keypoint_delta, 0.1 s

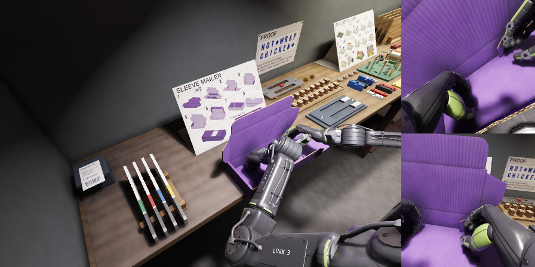R 317 644 593, -61 79 2, -32 -27 91, 19, tips 15 29 124, 21 63 125, 4 64 125, -13 65 122, -28 67 109. L 198 669 489, 8 99 -7, 50 -10 -86, 46, tips 15 -16 125, 21 -76 125, 4 -78 124, -12 -78 122, -27 -80 109. Base. Camera 1495, -5 69 73, 100 7 0

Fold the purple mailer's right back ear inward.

R515482502514506485506507492t500500500i500501500m500501500l500500500 L501512498502496497507500488t500500500i500498501m500503503r500500500l500500500 B500500500
